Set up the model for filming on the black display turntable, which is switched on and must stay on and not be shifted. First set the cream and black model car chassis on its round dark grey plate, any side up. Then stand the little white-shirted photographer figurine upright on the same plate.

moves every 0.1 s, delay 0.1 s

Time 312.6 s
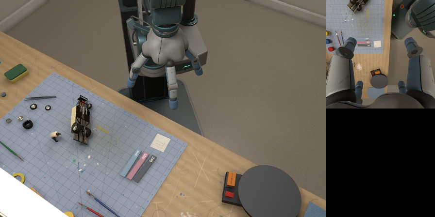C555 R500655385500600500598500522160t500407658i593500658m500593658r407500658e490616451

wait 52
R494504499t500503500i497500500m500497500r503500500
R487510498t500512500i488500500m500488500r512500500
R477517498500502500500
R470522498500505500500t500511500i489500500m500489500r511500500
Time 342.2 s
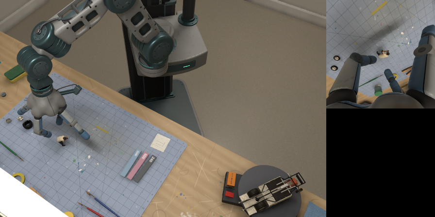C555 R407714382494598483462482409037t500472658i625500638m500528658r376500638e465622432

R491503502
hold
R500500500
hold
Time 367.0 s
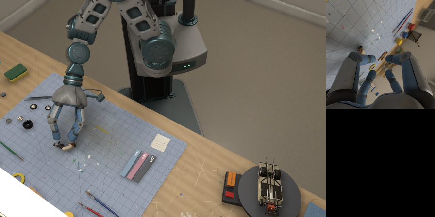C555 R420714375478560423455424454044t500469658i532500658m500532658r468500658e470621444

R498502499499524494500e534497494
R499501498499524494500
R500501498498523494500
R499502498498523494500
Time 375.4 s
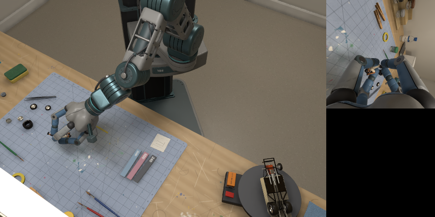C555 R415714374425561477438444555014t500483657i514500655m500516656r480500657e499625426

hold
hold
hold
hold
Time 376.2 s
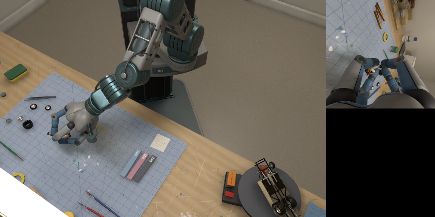C555 R415714374425561477438444555014t500483657i514500655m500516656r480500657e499625426

hold
hold
hold
hold
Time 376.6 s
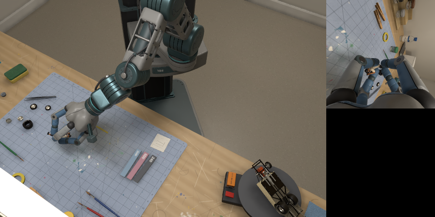C555 R415714374425561477438444555014t500483657i514500655m500516656r480500657e499625426

hold
hold
hold
hold
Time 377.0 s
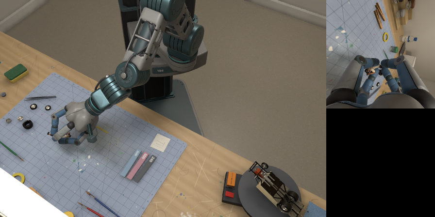C555 R415714374425561477438444555014t500483657i514500655m500516656r480500657e499625426

hold
hold
hold
hold
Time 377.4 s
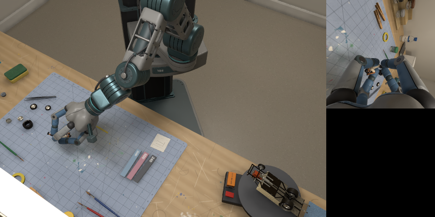C555 R415714374425561477438444555014t500483657i514500655m500516656r480500657e499625426

hold
hold
hold
hold
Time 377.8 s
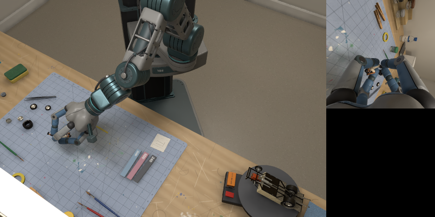C555 R415714374425561477438444555014t500483657i514500655m500516656r480500657e499625426

hold
hold
hold
hold
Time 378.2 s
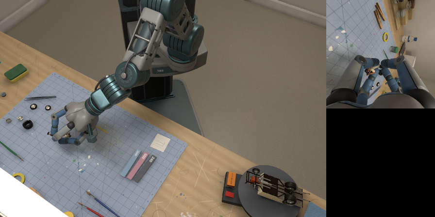C555 R415714374425561477438444555014t500483657i514500655m500516656r480500657e499625426

hold
hold
hold
hold
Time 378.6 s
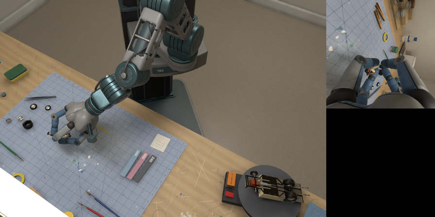C555 R415714374425561477438444555014t500483657i514500655m500516656r480500657e499625426

hold
hold
hold
hold
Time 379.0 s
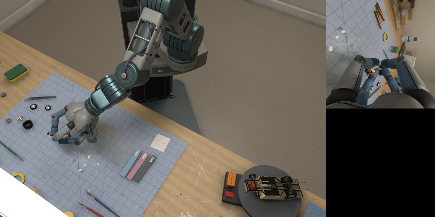C555 R415714374425561477438444555014t500483657i514500655m500516656r480500657e499625426

hold
hold
hold
hold
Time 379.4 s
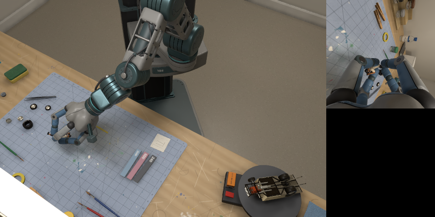C555 R415714374425561477438444555014t500483657i514500655m500516656r480500657e499625426

hold
hold
hold
hold
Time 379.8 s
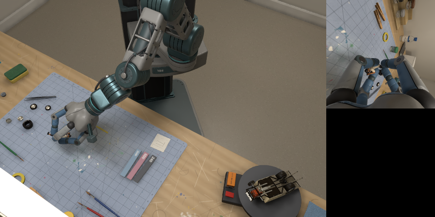C555 R415714374425561477438444555014t500483657i514500655m500516656r480500657e499625426

hold
hold
hold
hold
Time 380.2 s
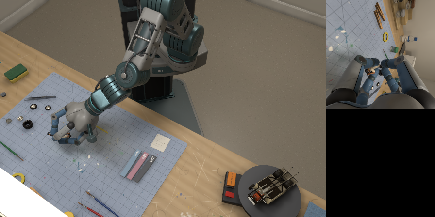C555 R415714374425561477438444555014t500483657i514500655m500516656r480500657e499625426

hold
hold
hold
hold
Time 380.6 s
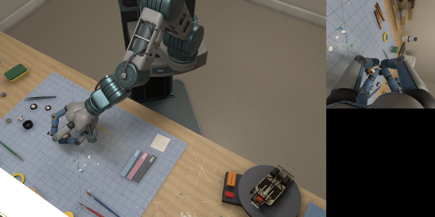C555 R415714374425561477438444555014t500483657i514500655m500516656r480500657e499625426

hold
hold
hold
hold
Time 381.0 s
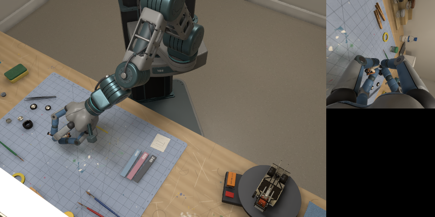C555 R415714374425561477438444555014t500483657i514500655m500516656r480500657e499625426

hold
hold
hold
hold
